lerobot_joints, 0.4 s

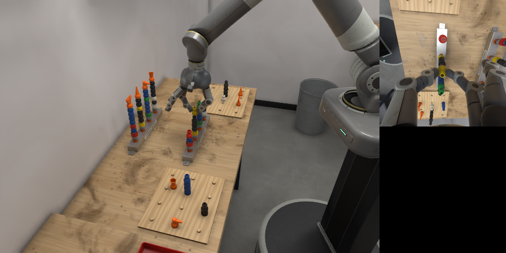R joints 18 34 -7 100 -7 50 -18, 585 -227 183, 5 -2 -100, 92 -40 5, 12, tips 0 -20 176, 30 98 175, 0 15 178, -30 108 170. Torso joints 805. Base. Camera 708 776 840, -8 -80 -60, -99 12 -2
{"j1.pos": 17.8, "j2.pos": 33.7, "j3.pos": -7.2, "j4.pos": 100.4, "j5.pos": -7.3, "j6.pos": 50.4, "j7.pos": -17.8, "grip.pos": 8, "thumb_x.pos": 0.0, "thumb_y.pos": -20.3, "thumb_z.pos": 175.6, "index_x.pos": 30.3, "index_y.pos": 98.4, "index_z.pos": 175.3, "middle_x.pos": 0.0, "middle_y.pos": 15.3, "middle_z.pos": 177.7, "ring_x.pos": -30.3, "ring_y.pos": 107.9, "ring_z.pos": 170.4, "t1.pos": 804.7, "forward.pos": 0.0, "left.pos": 0.0, "turn_left.pos": 0.0}

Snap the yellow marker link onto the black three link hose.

{"j1.pos": 18.1, "j2.pos": 35.1, "j3.pos": -7.0, "j4.pos": 100.2, "j5.pos": -6.7, "j6.pos": 49.0, "j7.pos": -17.7, "grip.pos": 0, "thumb_x.pos": 0.0, "thumb_y.pos": -14.3, "thumb_z.pos": 173.3, "index_x.pos": 30.3, "index_y.pos": 98.3, "index_z.pos": 175.3, "middle_x.pos": 0.0, "middle_y.pos": 5.2, "middle_z.pos": 174.1, "ring_x.pos": -30.3, "ring_y.pos": 108.9, "ring_z.pos": 169.6, "t1.pos": 804.7, "forward.pos": 0.0, "left.pos": 0.0, "turn_left.pos": 0.0}
